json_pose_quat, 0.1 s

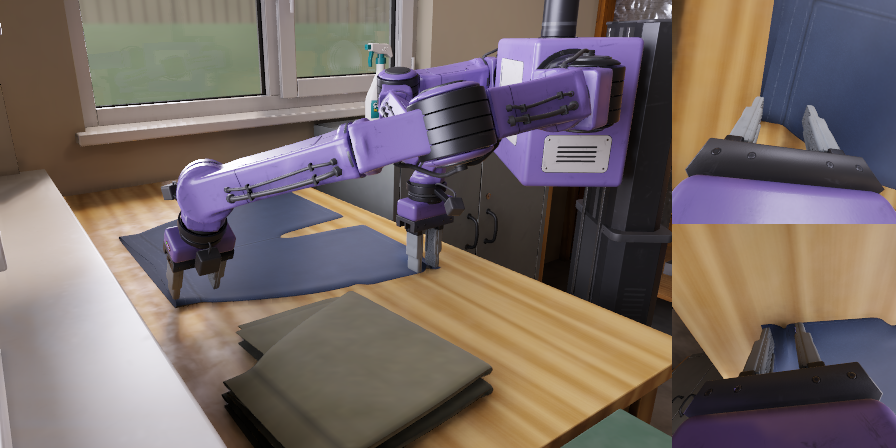R 292 172 795, 0 0 -100, 77 63 0, 31. L 671 329 813, 32 -39 -87, -78 -63 0, 56. Base. Camera 354 1099 1188, 10 -94 -33, -99 -10 -2
{"right": {"position": [0.292, 0.172, 0.795], "rotation": [0.002, 0.429, 0.903, -0.002], "gripper": 0.031}, "left": {"position": [0.671, 0.329, 0.813], "rotation": [0.111, 0.871, -0.417, 0.235], "gripper": 0.056}, "base": [0.000, 0.000, 0.000]}

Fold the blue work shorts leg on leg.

{"right": {"position": [0.296, 0.174, 0.792], "rotation": [0.002, 0.429, 0.903, 0.000], "gripper": 0.027}}
